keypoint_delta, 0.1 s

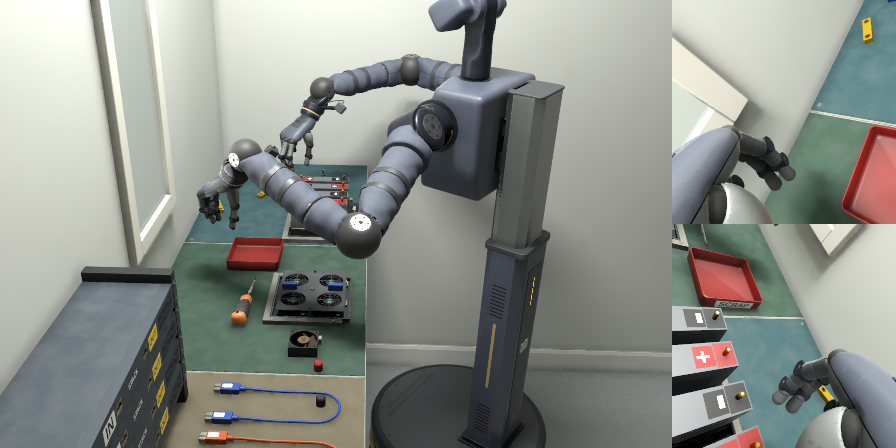R -105 729 1849, 0 100 0, -76 0 -65, 43, tips 15 18 124, 24 75 125, 7 76 125, -10 40 66, -22 39 60. L -264 724 1471, 0 100 0, 78 0 -63, 42, tips 15 -19 124, 24 -75 126, 6 -75 125, -10 -41 66, -21 -39 59. Base. Camera 874, 0 45 90, 100 0 0

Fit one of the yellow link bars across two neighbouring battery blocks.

R489500529500501490496500510t500499500i499500500m500500500r500500500l500500500 L500500500503500497496500502t500500500i500500500m501500500r500500500l500500500 B500500500
